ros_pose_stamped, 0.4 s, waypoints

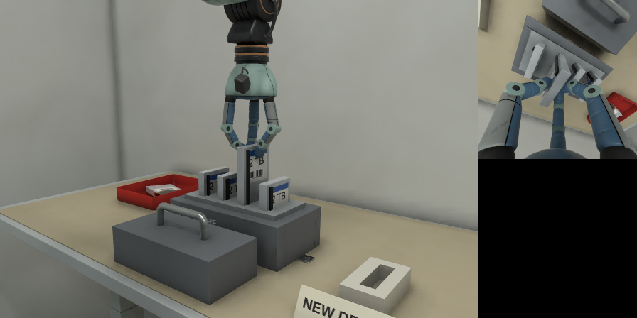R 588 -21 177, -1 0 -100, 0 100 0, 8, tips 0 -18 146, 6 6 143, -6 6 143. Camera 41 -465 290, 74 64 -18, 65 -76 0
pose: {position: {x: 0.5882, y: -0.0215, z: 0.1768}, orientation: {x: -0.001, y: -1.000, z: -0.002, w: 0.006}}
gripper: {position: 0.0076}
thumb: {thumb_x: 0.0000, thumb_y: -0.0182, thumb_z: 0.1460}
index: {index_x: 0.0064, index_y: 0.0061, index_z: 0.1430}
middle: {middle_x: -0.0055, middle_y: 0.0062, middle_z: 0.1429}

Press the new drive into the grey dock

pose: {position: {x: 0.5882, y: -0.0215, z: 0.1713}, orientation: {x: -0.001, y: -1.000, z: -0.002, w: 0.006}}
gripper: {position: 0.0169}
thumb: {thumb_x: 0.0000, thumb_y: 0.0157, thumb_z: 0.1221}
index: {index_x: -0.0011, index_y: -0.0169, index_z: 0.1310}
middle: {middle_x: 0.0015, middle_y: -0.0168, middle_z: 0.1309}
